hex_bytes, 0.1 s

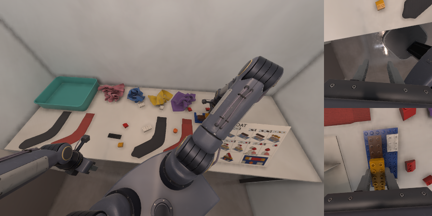R 359 734 453, 1 100 0, 10 0 100, 31. L -341 610 91, 0 100 0, 94 0 -35, 44. Base. Head -33 55. Camera 811, 0 82 58, 100 0 0

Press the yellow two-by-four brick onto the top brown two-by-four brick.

800800800800800800FEA80080080080080080099D800800800800800
